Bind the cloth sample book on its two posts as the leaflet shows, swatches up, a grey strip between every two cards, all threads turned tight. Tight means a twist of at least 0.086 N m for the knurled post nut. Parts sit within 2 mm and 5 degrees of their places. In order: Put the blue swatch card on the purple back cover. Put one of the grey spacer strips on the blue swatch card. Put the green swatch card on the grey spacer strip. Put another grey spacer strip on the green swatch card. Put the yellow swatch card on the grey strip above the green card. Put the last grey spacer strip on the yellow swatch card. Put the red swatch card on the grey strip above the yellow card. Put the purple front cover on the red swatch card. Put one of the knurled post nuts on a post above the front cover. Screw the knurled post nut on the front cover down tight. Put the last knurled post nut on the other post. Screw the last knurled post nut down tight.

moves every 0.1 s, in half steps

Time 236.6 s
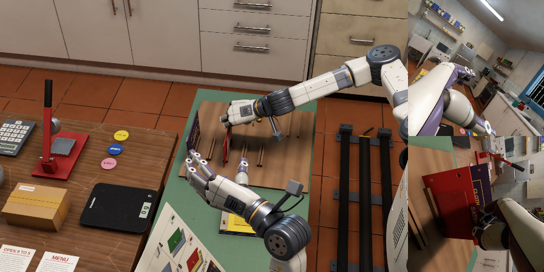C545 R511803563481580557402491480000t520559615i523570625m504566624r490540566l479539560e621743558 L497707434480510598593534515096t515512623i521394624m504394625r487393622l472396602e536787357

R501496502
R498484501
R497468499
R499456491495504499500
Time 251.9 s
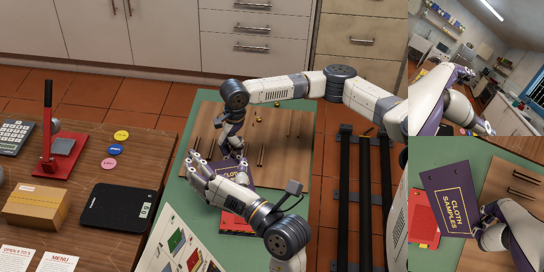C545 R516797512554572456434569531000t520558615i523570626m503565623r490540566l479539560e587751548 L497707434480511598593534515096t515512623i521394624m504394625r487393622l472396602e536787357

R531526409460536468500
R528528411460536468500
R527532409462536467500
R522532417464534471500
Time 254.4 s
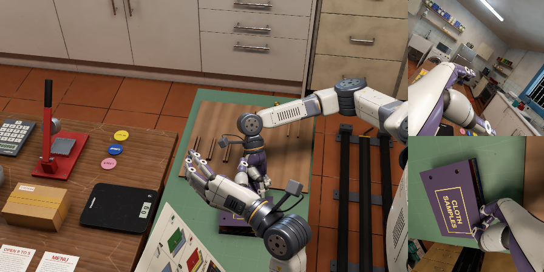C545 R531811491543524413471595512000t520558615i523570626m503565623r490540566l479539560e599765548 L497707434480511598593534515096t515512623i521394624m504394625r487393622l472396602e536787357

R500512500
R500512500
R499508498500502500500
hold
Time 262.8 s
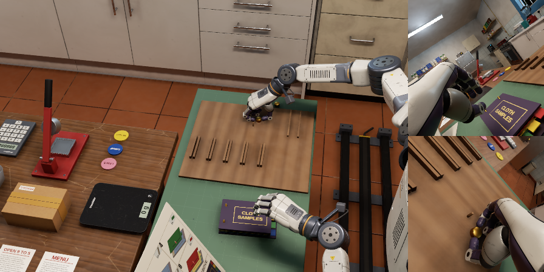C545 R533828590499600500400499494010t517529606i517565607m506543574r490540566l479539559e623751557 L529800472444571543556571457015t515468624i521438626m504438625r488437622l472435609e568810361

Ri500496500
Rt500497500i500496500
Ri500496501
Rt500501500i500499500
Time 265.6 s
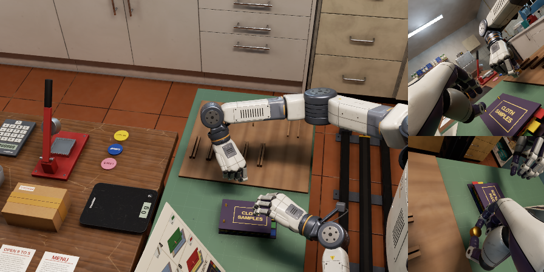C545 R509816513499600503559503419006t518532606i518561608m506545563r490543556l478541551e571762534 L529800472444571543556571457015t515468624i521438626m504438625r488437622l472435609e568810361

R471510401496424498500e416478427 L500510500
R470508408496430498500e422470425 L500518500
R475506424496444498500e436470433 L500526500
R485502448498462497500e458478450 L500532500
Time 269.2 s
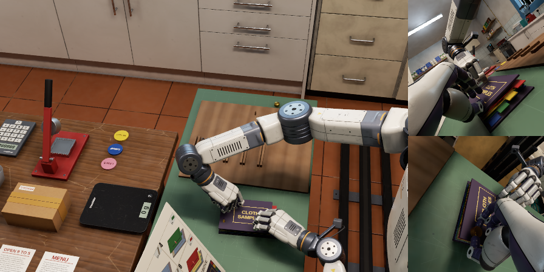C545 R502821490500600500594500466006t516532606i519561607m506545563r490543556l478541551e552757514 L530817472443570544555572458009t516462622i521438626m504438625r488437622l472435609e574812357

Lt498533504
Lt498534504
Lt498535503
R498500501 Lt499536502
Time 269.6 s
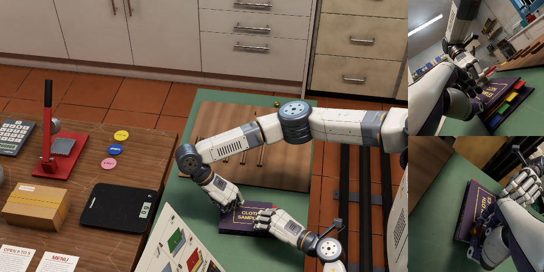C545 R502821490500600500594500466006t516532606i519561607m506545563r490543556l478541551e552757514 L530817472443569545555572458011t515463624i521438626m504438625r488437622l472435609e574812357

Lt499536502
Lt499537502
hold
R498500504 L497524499t499536502
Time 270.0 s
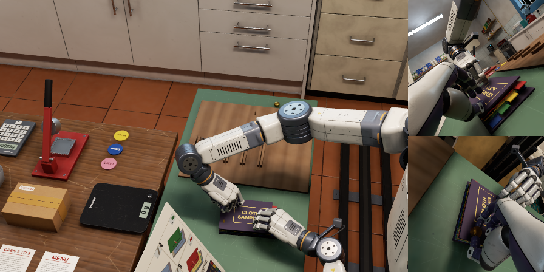C545 R502821490500600500594500466006t516532606i519561607m506545563r490543556l478541551e552757514 L529817472443569545555572458011t515464623i521438626m504438625r488437622l472435609e574812357

L497522499
R496498505t502505498i501492496 Lt499535502
R495498503501500502500
Lt499533502
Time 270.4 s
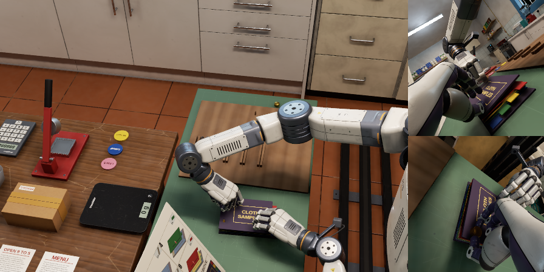C545 R502820491500600500594500466006t517532606i518561607m506545563r490543556l478541551e552756514 L529816472443569545555572458013t516465624i521438626m504438625r488437622l472435609e574812357

L498522501
R497506502
R497510502 Lt499532502
R498512501 L499522498
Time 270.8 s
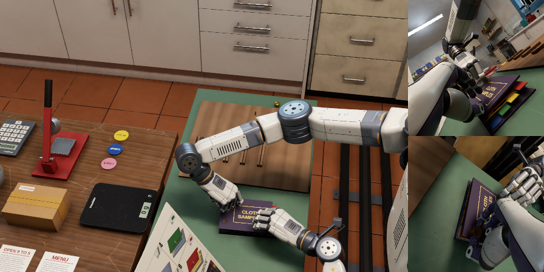C545 R501821491499600500594501466006t518532606i518561607m506545563r490543556l478541551e552757514 L529816472443569544555572458013t515466624i521438626m504438625r488437622l472435609e574812357

R498502501 Lt499531502
hold
hold
hold
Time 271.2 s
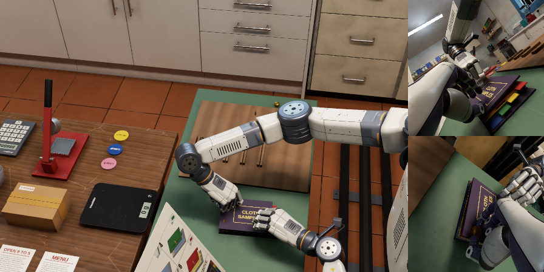C545 R501821491500600500594501466006t518532606i518561607m506545563r490543556l478541551e552757514 L529816472443569544555572458013t516466623i521438626m504438625r488437622l472435609e574812357

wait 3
Lt499531502
R501502502
R500502500499500498500
hold
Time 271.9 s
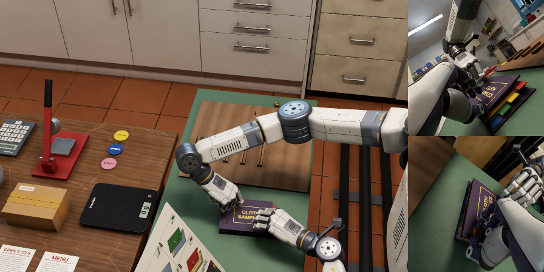C545 R502821491500600500594500466006t518532606i518561607m506545563r490543556l478541551e552757514 L529816472443569544555572458013t516466623i521438626m504438625r488437622l472435609e574812357

R500506500
R498508501
R498510501
R498502501 Lt499532503
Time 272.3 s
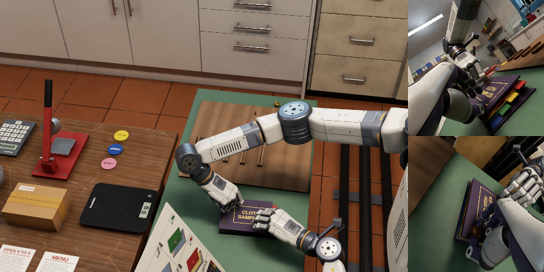C545 R502821491500600500594500466006t518532606i518561607m506545563r490543556l478541551e552757513 L529816472443569544555572458013t516466623i521438626m504438625r488437622l472435609e574812357

hold
R498502501 Lt498532502
hold
hold
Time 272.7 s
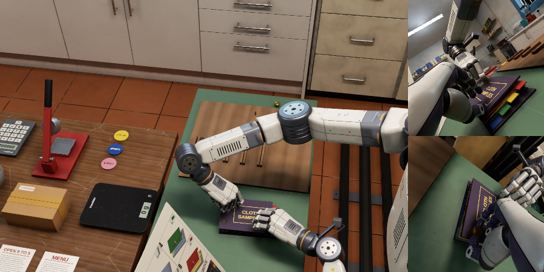C545 R502821490500600500594500466006t518532606i518561607m506545563r490543556l478541551e552757514 L529816472443569544555572458014t515466623i521438626m504438625r488437622l472435609e574812357

hold
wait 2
R497502502500502500500
hold
R497504502t499506498
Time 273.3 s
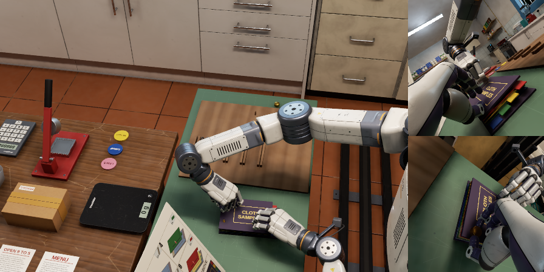C545 R501821491500600500594500466006t518532606i518561607m506545563r490543556l478541551e552757514 L529816472443569544555572458014t515467623i521438626m504438625r488437622l472435609e574812357

R497508502
R497510502 Lt498532503
R498502501
hold
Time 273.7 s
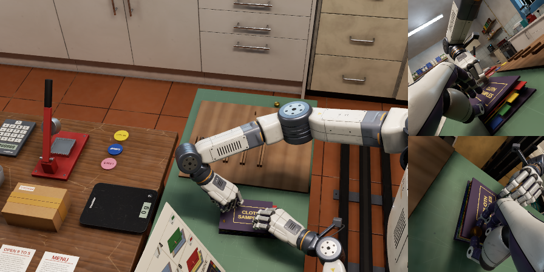C545 R501821491500600500594500466006t517532606i518561607m506545563r490543556l478541551e552757513 L529816472443569544555572458014t515467624i521438626m504438625r488437622l472435609e574812357

hold
Lt499532502
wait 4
R497502499500498500500
R497504499
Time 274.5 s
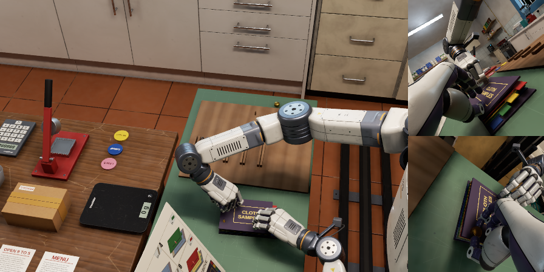C545 R501821490500600500594500466006t517532606i518561607m506545563r490543556l478541551e552757513 L529816472443569544555572458014t515467624i521438626m504438625r488437622l472435609e574812357

R498508501 Lt499533501
R498510501 L499522498
R498502501
hold
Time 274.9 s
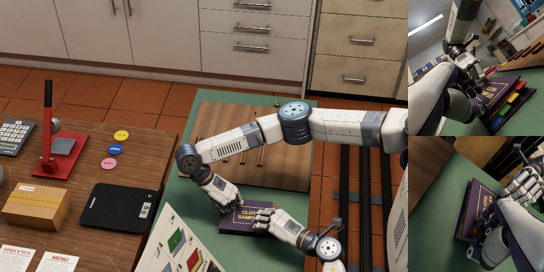C545 R501821490500600500594500466006t517532606i518561607m506545563r490543556l478541551e552757513 L529816472443569544555572458014t516467623i521438626m504438625r488437622l472435609e574812357

hold
hold
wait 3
Lt498532502
R499502503
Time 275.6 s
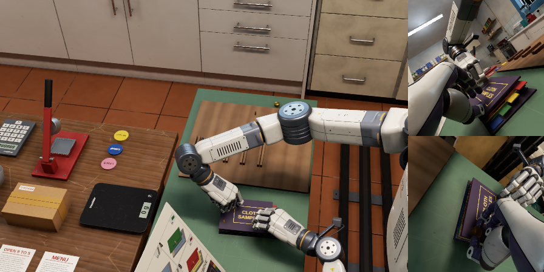C545 R501821490500600500594500466006t516532606i518561607m506545563r490543556l478541551e552757513 L529816472443569544555572458014t516467623i521438626m504438625r488437622l472435609e574812357

hold
R499502503499500498500
R499504503
R499508503 Lt498531503
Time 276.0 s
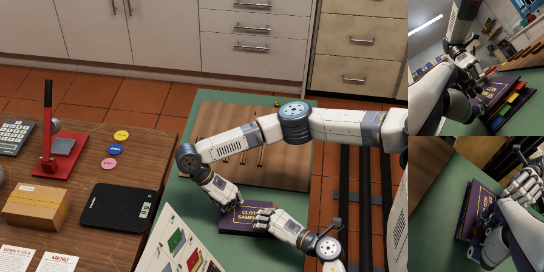C545 R502821491500600500594499466006t516532606i518562607m506545563r490543556l478541551e552757513 L529816472443569544555572458014t516467623i521438626m504438625r488437622l472435609e574812357

R499510503
R498502501 Lt498530503
Rt502506498
R497496502 Lt498531501
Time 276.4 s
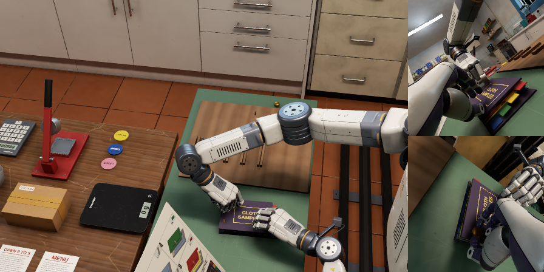C545 R502822491501600500594499466006t516532607i518562607m506545563r490543556l478541551e552757513 L529816472443569545555572458014t515467624i521438626m504438625r488437622l472435609e574812357

hold
hold
hold
hold
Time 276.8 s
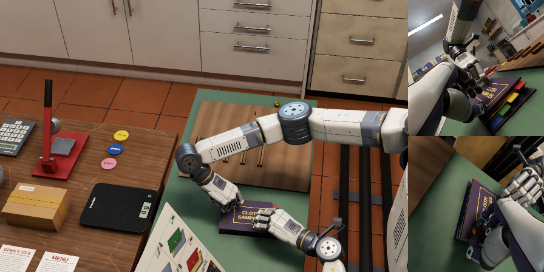C545 R502821491500600500594500466006t517532607i518561607m506545563r490543556l478541551e552757513 L529816472443569544555572458014t515467623i521438626m504438625r488437622l472435609e574812357

L498508501
L500514500
L499514503
L501512506496500498500t499527501
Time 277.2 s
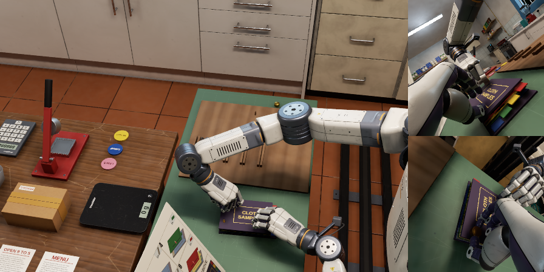C545 R502821491501600500594499466006t517532607i518561607m506545563r490543556l478541551e552757513 L529815472443570544555572458017t515470624i521438626m504438625r488437622l472435609e574812358

L500508516t499526501
L499508526496498498500
L500514531495498496500t502521501
L497520534t505517502
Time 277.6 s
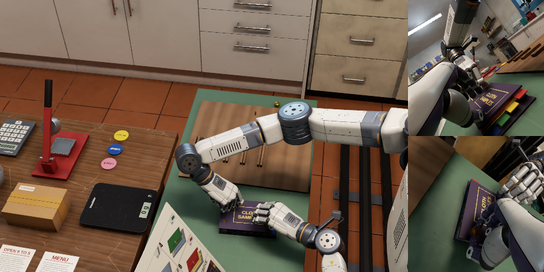C545 R502821491500600500594500466006t517532607i518561607m506545563r490543556l478541551e552757513 L529814476443571542556571457025t508477624i521438626m504438625r488437622l472435609e574812363

L496526533496500498500t509514502
L496528528t511512502
L497530518t511512502
L497528511t512512503
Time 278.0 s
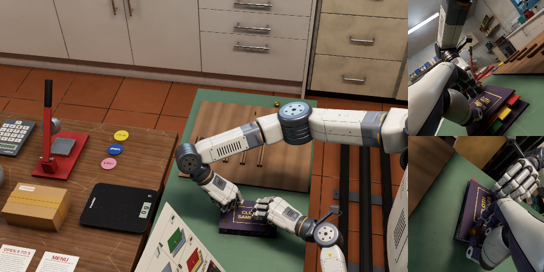C545 R502821491500600500594500466006t517532607i518561607m506545563r490543556l478541551e552757513 L529815480444572541557570456020t509472624i521438626m504438625r488437622l472435609e574812367

L497526507t512512503
Lt512513503
hold
hold
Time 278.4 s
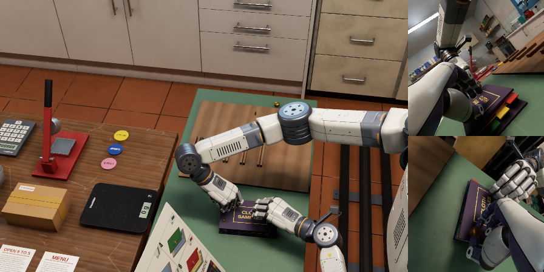C545 R502821490500600500594500466006t517532607i518561607m506545563r490543556l478541551e552757513 L529816480444572541557570456015t514468624i521438626m504438625r488437622l472435609e574812367

hold
hold
L500520504
hold
hold
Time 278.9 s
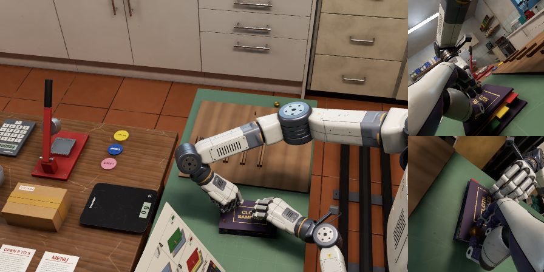C545 R502821491500600500594500466006t517532607i518561607m506545563r490543556l478541551e552757513 L529816480444571542557570457013t516466624i521438626m504438625r488437622l472435609e574812367

L499522505t506518503
Lt505518503
Lt505519503
hold
Lt504520503
Lt504521503
hold
Lt504522503
Lt503522503
R499506503 Lt503523503
R499508503
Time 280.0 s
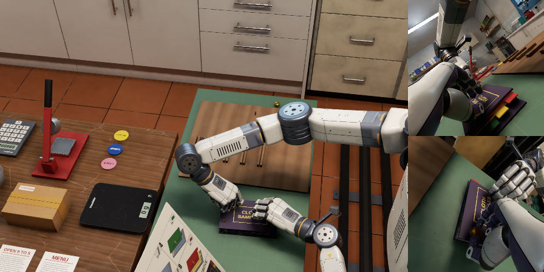C545 R502821491500600500594500466006t517532607i518561607m506545563r490543556l478541551e552757513 L529816481444571542557570457013t515466623i521438626m504438625r488437622l472435609e574812367

R498508504 Lt503523503
R497506502 Lt503524503
R497506502t501507496i501493497
hold
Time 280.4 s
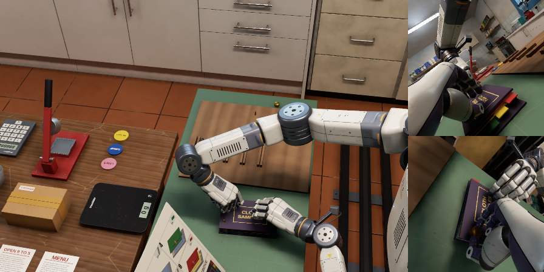C545 R502822491500600500594500466006t517532606i518561607m506545563r490543556l478541551e552757513 L529816481444571542557570457013t515466623i521438626m504438625r488437622l472435609e574812367

Lt502525503
R499506503
hold
Lt502526503
R497506502500514500500t501508496i502491496
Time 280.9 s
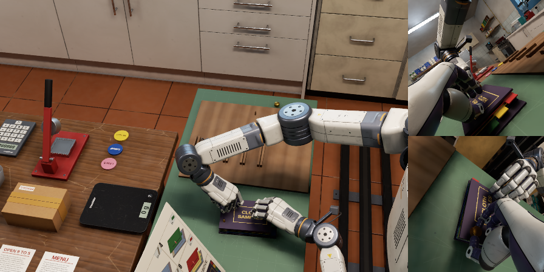C545 R502822491500600500594500466006t518532606i518561607m506545563r490543556l478541551e552758513 L529816481444571542556570457013t515466623i521438626m504438625r488437622l472435609e574812367

R497506502500538500500
R498506504498562501500 Lt502527503
R497506507498580501500
R497506507500590500500e552516562
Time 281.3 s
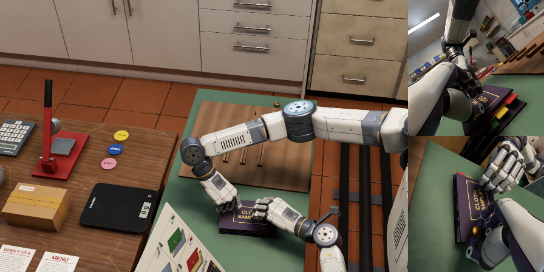C545 R501822491500600500575500434006t518532606i519561607m506545563r490543556l478541551e557760519 L529816481444571542556570457014t515467624i521438626m504438625r488437622l472435609e574812367

R497506507500596500500 Lt502527502
R499506505500596500500
R499506505498594501500 Lt501527502
R499506505498596501500e578510563
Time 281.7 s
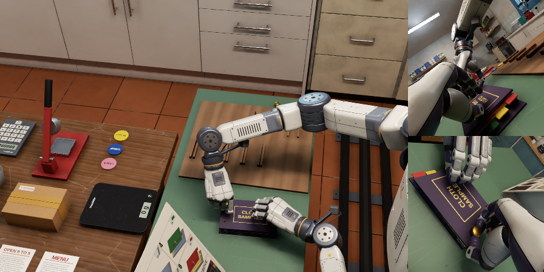C545 R501822491500600501518501402006t518532606i519561607m506545563r490543556l478541551e570763532 L529816481444571542556570457014t514467623i521438626m504438625r488437622l472435609e574812367

R500506504498596501500
R500506504498596501500
R500508504498596501500e567490546
R502508503498592501500e555488537
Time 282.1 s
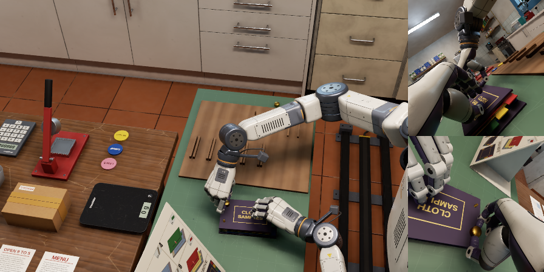C545 R501822492500600500460500408006t518532606i519561607m506545563r490543556l478541551e585763543 L529816481444571542556570457014t514467623i521438626m504438625r488437622l472435609e574812367

R502508503499588498500e545496524 Lt502527503
R501508502499584498500
R503508501500580500500
R503508501500582500500
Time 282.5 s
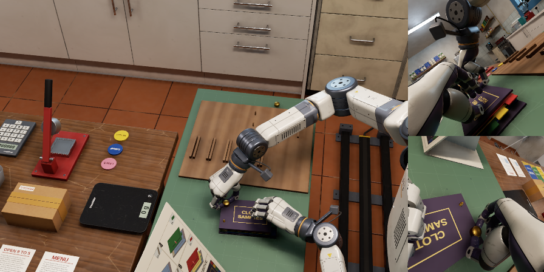C545 R501822493500600500411500454006t518532606i519561607m506545563r490543556l478541551e592762547 L529816481444571542556570457014t514467624i521438626m504438625r488437622l472435609e574812367

R502508499500588500500
R502508499500592500500
R502508499500596500500
R500506500500596500500
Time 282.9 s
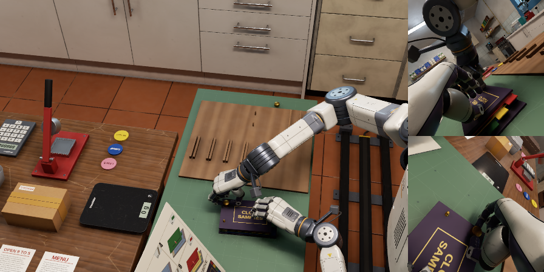C545 R502822493500600499401500515006t517532606i519561607m506545563r490543556l478541551e591770543 L529816481444571542556570457014t514467624i521438626m504438625r488437622l472435609e574812367

R499506498500596500500 Lt503527502
R499506498502594499500e447544439
R499506498502594499500
R498506497502592499500
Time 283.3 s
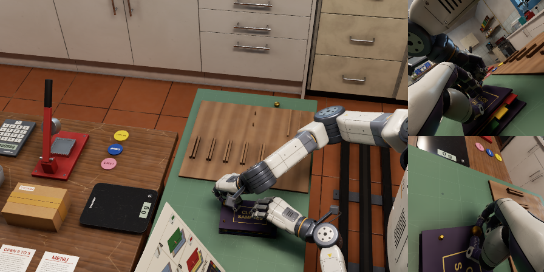C545 R503822492499600499432500574006t517532606i519561607m506545563r490543556l478541551e582779531 L529816481443571542556570457014t514467623i521438626m504438625r488437622l472435609e574812368

R498506497501582497500
R496506498501568497500e459516443
R495506496499560498500e450478472
R495506496500556500500e436430502 Lt503527503
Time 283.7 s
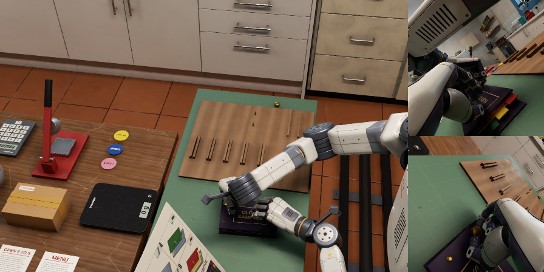C545 R503822492499600499477500597006t517532606i519562607m506545563r490543556l478541551e573782520 L529816481443571542556570457014t514467623i521438626m504438625r488437622l472435609e574812368

R495506499500556500500e430408507
R497504502501542497500e450428502
R497504502499522498500 Lt503526503
R497504502499506498500
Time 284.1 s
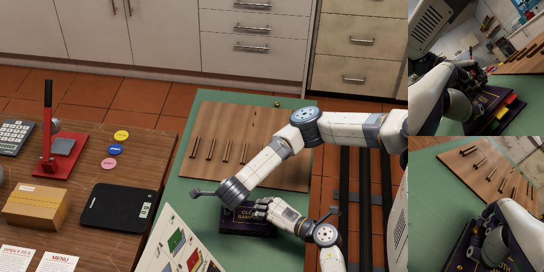C545 R503823491499600500505500600005t517533605i519561607m506545563r490543556l478541551e563769521 L529816481444571542556570457014t515467623i521438626m504438625r488437622l472435609e574812368

hold
hold
R497502502t501505498i500494498 Lt502525503
R497502502499498498500t500501500i500498500e496488505
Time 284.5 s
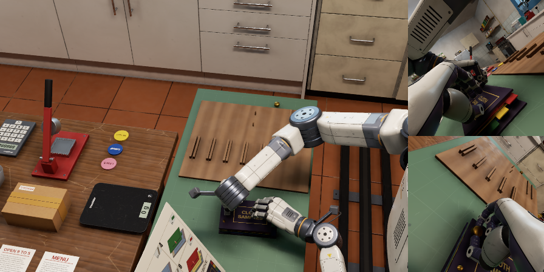C545 R503823491500600500505500600005t517533605i519562607m506545563r490543556l478541551e563769521 L529816481444571542556570457014t515467623i521438626m504438625r488437622l472435609e574812367

R497502502500496500500t500499500i500501500
R498502504500492500500t500496500i501503500
R498502504499474498500t500495501i500503499 Lt502525503
R496502505499448498500
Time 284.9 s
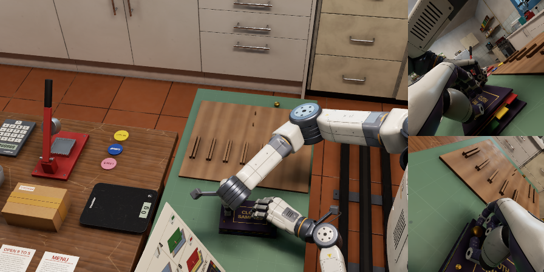C545 R503822492500600500497500600010t517529606i519564607m506545563r490543556l478541551e563766523 L529816481444571542556570457014t515467623i521438626m504438625r488437622l472435609e574812367

R496502505500420500500t500498500i499502500m500499503r500499502l500499501e533470555
R497502507500400500500m500499506r500496504l501498505 Lt502524503
R498502504500390500500r500499505l500499504
R498502504498388501500m500500506r500499503l500499503e566458570
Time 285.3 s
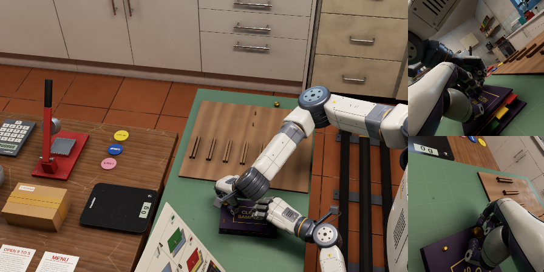C545 R502822492500600500437500577013t517527606i518566607m506544568r490540559l479540554e572760535 L529816481444571542556570457014t515467623i521438626m504438625r488437622l472435609e574812367

R497502502498388501500m500500505r500501505l500499505
R497502502498390501500m500499505l501499504
R497502502499394498500l501500504e551462542
R497502502499400498500r500500502 L498522501
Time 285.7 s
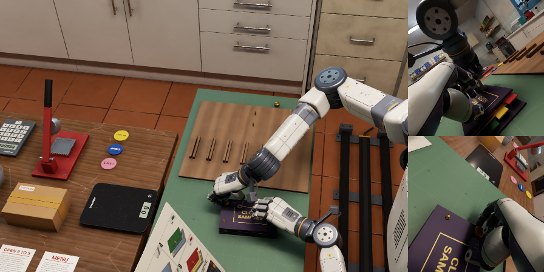C545 R502823492501600501400501510012t517527606i518566607m506543574r490541564l479539559e584752546 L529816481444571542556570457014t514467623i521438626m504438625r488437622l472435609e574812367

R495502503497412499500e516458518 Lt503523504
R495502503496426500500r500499501
R495500503497436502500i499501501r500499501
R494502501498440501500
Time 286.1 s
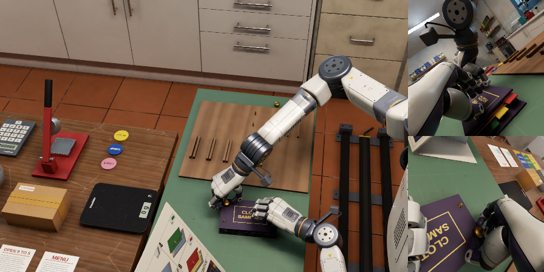C545 R502823492501600500408501460012t517527606i518566607m506543574r490541565l479539560e585744549 L529816481444571542556570457013t515466624i521438626m504438625r488437622l472435609e574812367

R495502503500442500500 Lt502525502
R496502500499442498500
R496502500499440498500e481510488
R497502499497436499500
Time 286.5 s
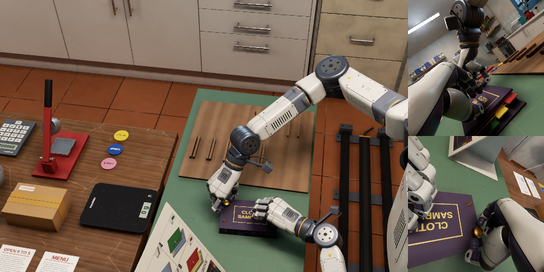C545 R501822492500600501436501423013t517527606i517567608m506543574r490540566l479539560e582744547 L529816481444571542556570457013t515466624i521438626m504438625r488437622l472435609e574812367

R497502499498422501500 Lt502526503
R499504498500408500500
R499502498500398500500e434520449
R499502498499392498500 Lt502526502
